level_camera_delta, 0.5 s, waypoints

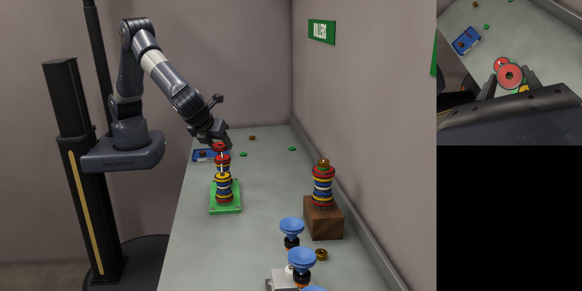R -28 385 1013, 31 77 56, 87 0 -49, 57. Base. Camera 580, -3 36 93, 100 9 0

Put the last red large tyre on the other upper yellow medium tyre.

R499513448500503500492 B500500500
